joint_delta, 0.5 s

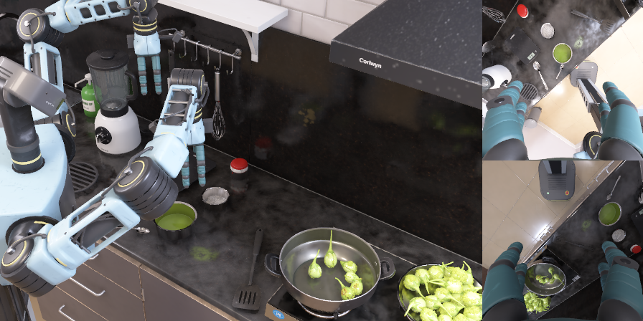R joints 124 3 -93 75 123 -97 -16, 407 63 479, 0 0 -100, 0 100 0, 112, tips 19 -66 131, 19 66 131, -19 66 131, -19 -66 131. L joints 13 130 17 103 -42 107 -68, 329 353 563, 0 0 -100, 0 -100 0, 112, tips 19 66 131, 19 -66 131, -19 -66 131, -19 66 131. Torso joints 846. Camera 324 -1114 1372, 14 79 -60, 99 -16 1

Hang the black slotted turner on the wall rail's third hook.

R492503498513493510506500 L505491491517494490506500 T451
